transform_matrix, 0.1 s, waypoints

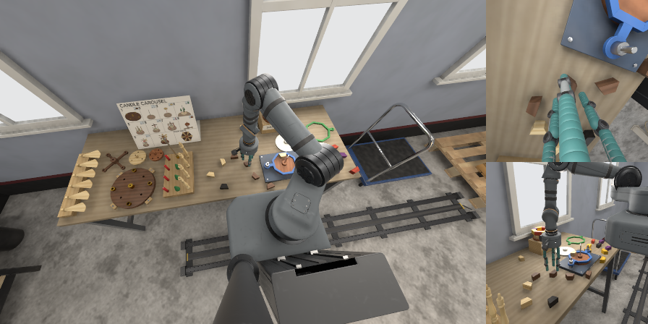R 468 52 55, 0 -1 -100, -47 -88 1, 50. Base. Camera 3 159 941, 46 -7 -89, -16 -99 0
matrix: 0.885 -0.466 -0.004 0.468 -0.466 -0.885 -0.005 0.052 -0.001 0.006 -1.000 0.055; gripper: 0.050
base: 0.000 0.000 0.000

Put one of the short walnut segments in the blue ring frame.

matrix: 0.885 -0.465 -0.004 0.467 -0.465 -0.885 -0.005 0.055 -0.001 0.007 -1.000 0.047
